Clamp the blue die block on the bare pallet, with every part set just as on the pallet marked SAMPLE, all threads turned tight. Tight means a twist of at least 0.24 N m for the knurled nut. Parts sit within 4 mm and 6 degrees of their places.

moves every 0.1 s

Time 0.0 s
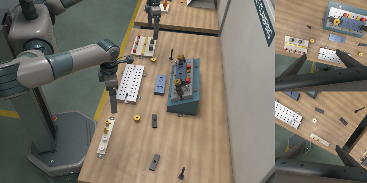C545 R475697438500600500521500402128e407619387 L523694569500600500521500402128e459640623

R498499501 L498499501
B503501495
B512502483
B524504465
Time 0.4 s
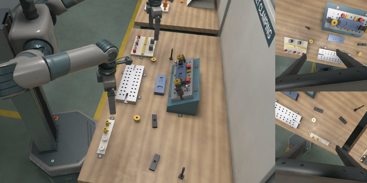C545 R474697436500600500518500402128e406619387 L526694565500600500518500402128e462640622

B536505450
B544505438
B548505431
R499499500 B549506429
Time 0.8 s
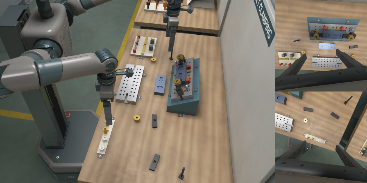C545 R474698421500600500500500400128e398619386 L548695539499600500500500400128e492640608

B546506433
B540505442
B531504455
B519503472
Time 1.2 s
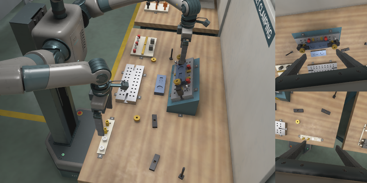C545 R470698409500600500485500401128e388619386 L561695514500600500485500401128e519640590

hold
hold
hold
hold
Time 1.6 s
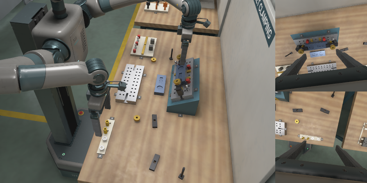C545 R468697409500600500484500401128e387619386 L560694513500600500484500401128e521640588

hold
R502500500
hold
hold
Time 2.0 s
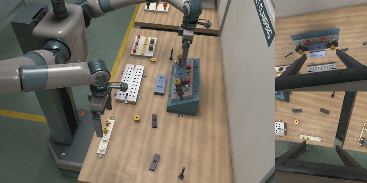C545 R470698409500600500484500401128e388619386 L562695513500600500484500401128e521640587

hold
hold
hold
hold
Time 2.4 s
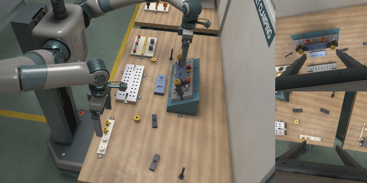C545 R469697409500600500484500401128e388619387 L561694513500600500484500401128e521640588

hold
hold
R498499501
R498500500501501500500
R498501499501503499500
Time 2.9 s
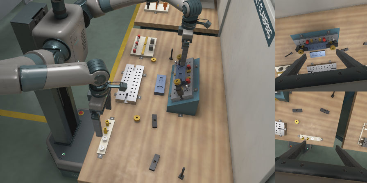C545 R469697409500600500484500401128e388619386 L561694513500600500484500401128e521640588

R497503498502505499500
R497505497503506498500
R496507497504507498500e493518491
R496509497505509498500e492523489
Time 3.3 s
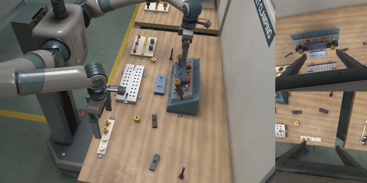C545 R469699408502600504478504403128e385622385 L561694513500600500484500401128e521640588

R496510497505511498500e492526488
R497513497506512498500e492529487
R498515498507512498500e492533486
R499517499508512498500e493536486
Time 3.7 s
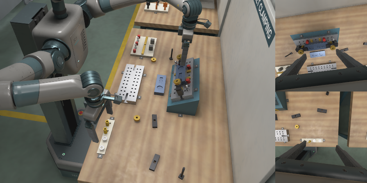C545 R468703406505599510465511407128e381632381 L561694513500600500484500401128e521640588

R500519501509513499500e495541485
R503521504510513499500e498543485
R505523507511514500500e502547485
R508525511511513500500e506548486
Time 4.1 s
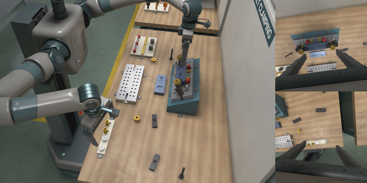C545 R469710407509597521452522415128e380645376 L561694513500600500484500401128e521640588

R511526515512513501500e510552486
R515526519512511501500e516553487
R518525523512511502500e522554488
R521525527511509503500e529555489
